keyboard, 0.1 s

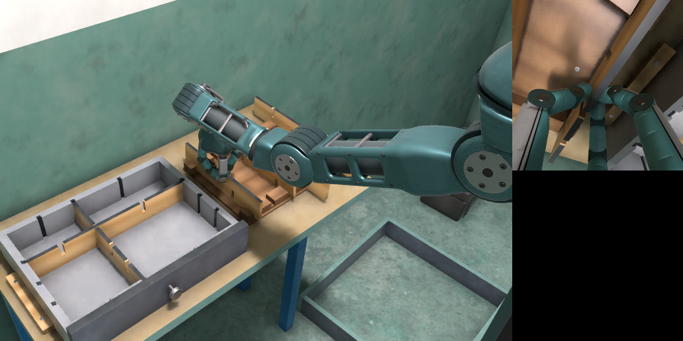R -43 843 952, 0 100 0, -74 0 -67, 2, tips 0 -15 152, 5 3 151, -6 3 148. Base. Camera 895, 3 65 76, 100 -5 0

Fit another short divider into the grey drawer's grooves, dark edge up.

> r7 z25
